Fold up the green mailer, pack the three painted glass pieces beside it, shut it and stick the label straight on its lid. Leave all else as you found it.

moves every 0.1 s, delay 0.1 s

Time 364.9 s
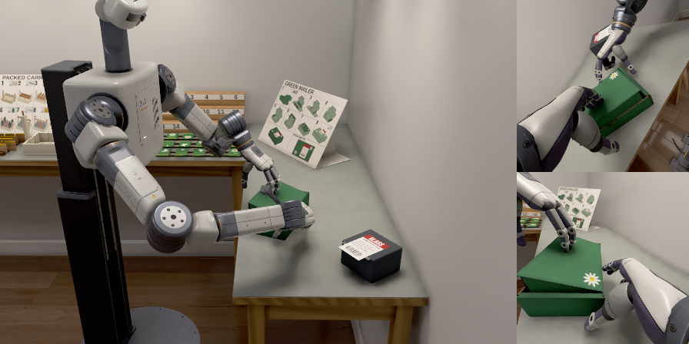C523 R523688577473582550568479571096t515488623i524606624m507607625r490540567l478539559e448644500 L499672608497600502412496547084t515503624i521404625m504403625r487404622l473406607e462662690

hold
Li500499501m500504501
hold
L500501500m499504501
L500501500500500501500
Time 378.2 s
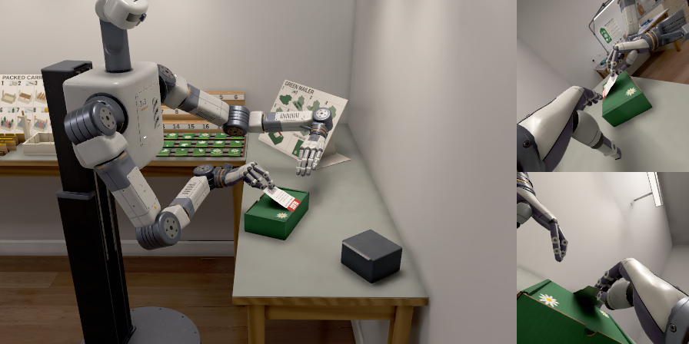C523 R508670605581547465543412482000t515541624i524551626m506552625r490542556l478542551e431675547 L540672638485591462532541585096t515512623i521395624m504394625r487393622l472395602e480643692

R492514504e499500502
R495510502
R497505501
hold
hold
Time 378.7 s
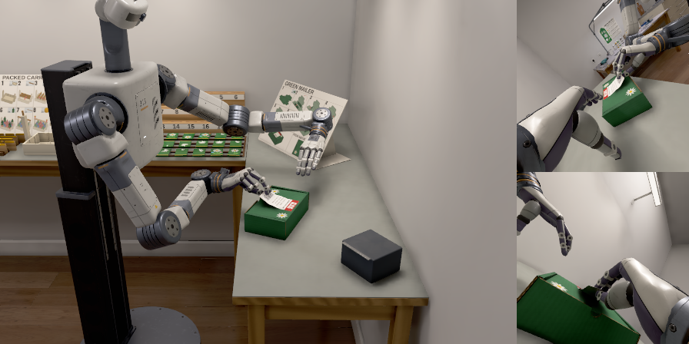C523 R506674606581547465543412481000t515541624i524551626m506552625r490542556l478542551e431675547 L540672638485591462532541585096t515512623i521395624m504394625r487393622l472395602e480643692

hold
R501500504500501500500 L493505485
R502499507 L487509470
R501499507500501500500 L482513459500501500500
L483512459
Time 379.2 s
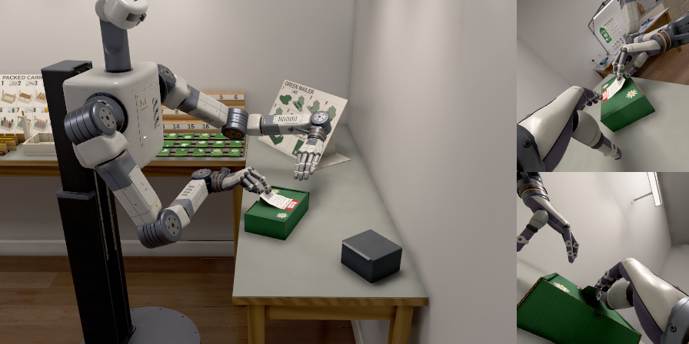C523 R506674607581547464543412481000t515541624i524551626m506552625r490542556l478542551e431675549 L537674631485591462532541585096t515513623i521395624m504394625r487393622l472395602e479645691

R500500500t503509497i498494498r500501499 L483513461
L484514464
L488515474
L493516484
L498515494
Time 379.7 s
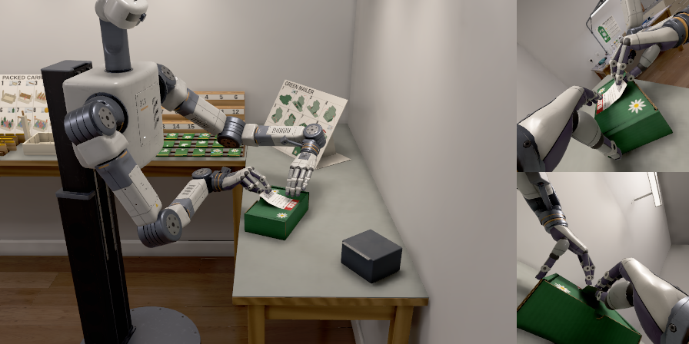C523 R506674608581547464543412481000t515541624i524551626m506552625r490543556l478542551e431675550 L529681615485591462533541585096t515512623i521395624m504394625r487393622l472395602e475653685

L499513498
L500511500
L500509500
L500506500
hold
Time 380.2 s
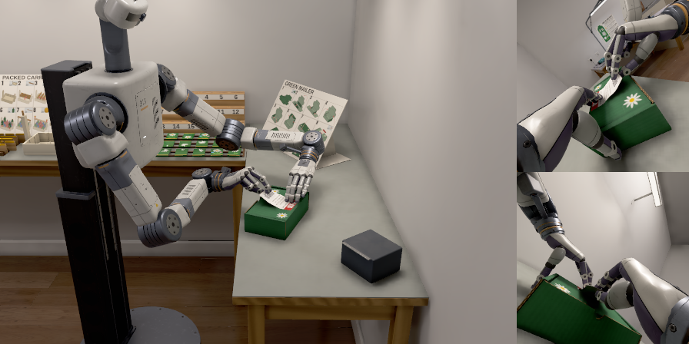C523 R506674608581547464543412481000t515540624i524551626m506552625r490543556l478542551e431675550 L529685614485591461533541585096t515512623i521394624m504392625r487393622l472395602e475654684

hold
Lm500503501
hold
Lm500504501
hold
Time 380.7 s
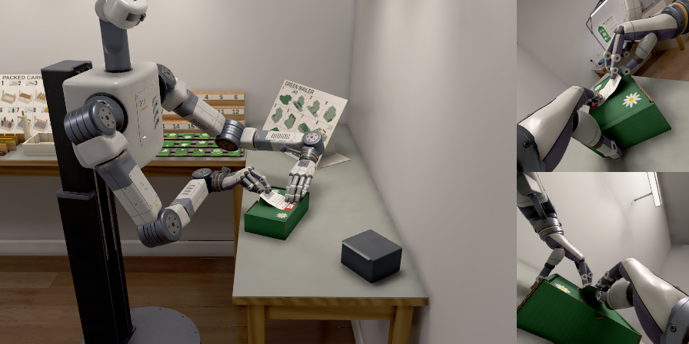C523 R506674608581547464543412481000t515541624i524552626m506552625r490543556l478542551e431675550 L529685614485591461533542585096t515512623i521394624m504392625r487393622l472395602e474654684

Rt501505499i499497499m500498499
Rt499500500i500499500m500499500 Lm500505501
Rt500498500i500502500m500502500
Rt500496500i500506501m500504500
Rt500489500i500513500m500512500r500499502l500499501 Li499501500m500505502
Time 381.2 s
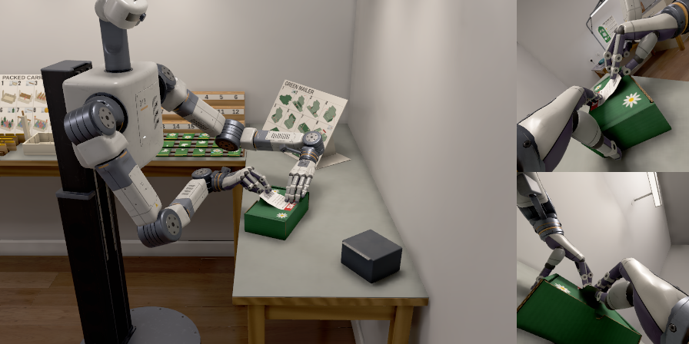C523 R506674608581547464543412481000t515538624i523552626m506554625r490543556l478542551e431675550 L529685614485591460533542584096t515512623i521394624m504392625r487393622l472395602e474654684

Rt500486500i500517500m500512500r500497503l501497503 Lm500506502
Rt500487499i500510498r500498506l500499504
Rt500491499r500499504l500499503
Rt499495499l501499506 Li500498499m500506501
Rr500500502
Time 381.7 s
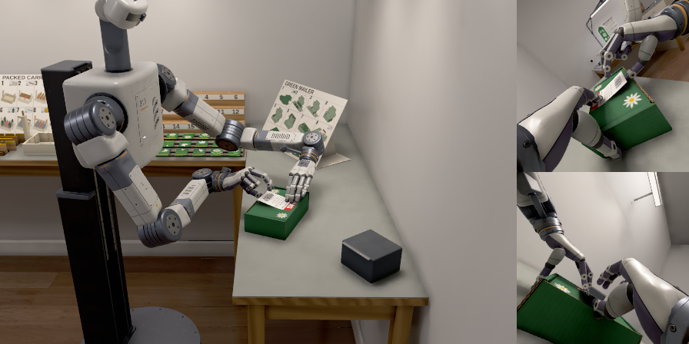C523 R507674607581547464543412481028t516522624i523566625m506565625r490541561l478539556e431675550 L529685614485591460533543584096t515512623i521396625m504393625r487393622l472395602e474654684

Rt499499500r500500502 Li500497499
Rt499500500r500500502
Rt499501500r500500502
Rt499502500r500500502 Li500498499
Rt499503500r500500502
hold
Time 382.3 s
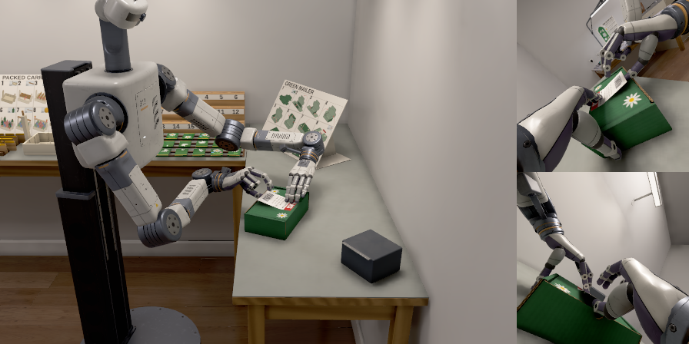C523 R506674608581547464543412481027t515523624i523566625m506566625r490540565l479539559e431675550 L529685614485591460533542584096t515512623i521395624m504393625r487393622l472395602e474654684

Rt499503501 Lm500507502
Li501497499
R498500501
R494500503t500501500
R489500505 Li500499500m500507501
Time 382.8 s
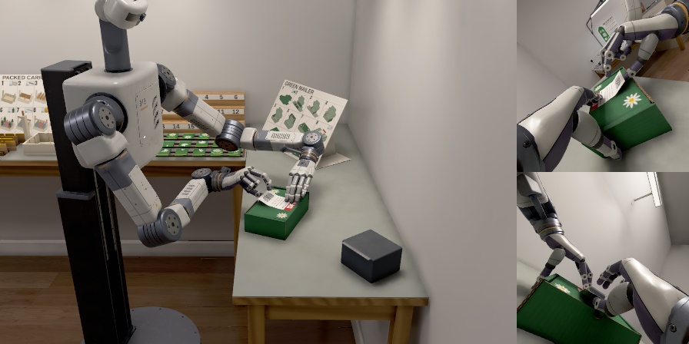C523 R506674608581547464543412481024t515527625i523566625m506566625r490540566l479539559e431675550 L529685614485591460533542584096t515512623i521394624m504393625r487393622l472395602e474654684

R487499506t500502500i500499500
R486498504t500501500 Li500501500
R485496501e496502499
R482493493 L500501501
R480488482e485507482 L499494501m500508501
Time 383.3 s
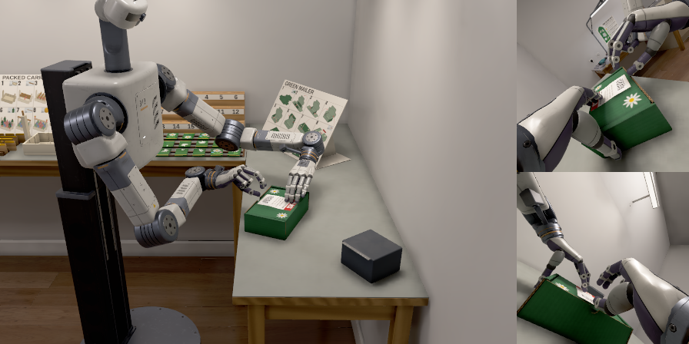C523 R499673610581547464543412481022t515528625i523565625m506566625r490540566l479539559e428676550 L529685614485591460533542584096t515512623i521394624m504393625r487393622l472395602e474654684

R483486468500499501500t500488500i500512500m500512500e479508469 L495490503
R490487455500496502500t500476500i500524500m500524500 L488488506
R497489445500492502500 L481491509501501500500m500497500
R504492439501490502500e492487423 L476496511m500494499
R508494436501488502500e492478417 L479502509m500494499
